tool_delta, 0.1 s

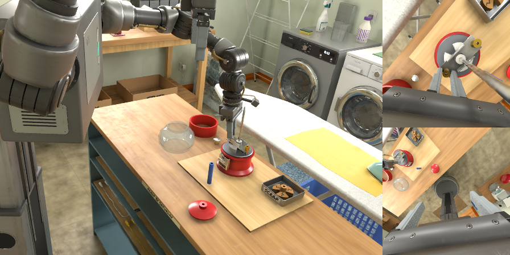R 35 249 824, 0 100 0, 7 0 -100, 110. L 210 696 1225, 11 99 -5, -43 0 -90, 21. Base. Camera 828, 4 49 87, 100 -8 0

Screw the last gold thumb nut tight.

R500500500 L500500500501500491491 B500500500
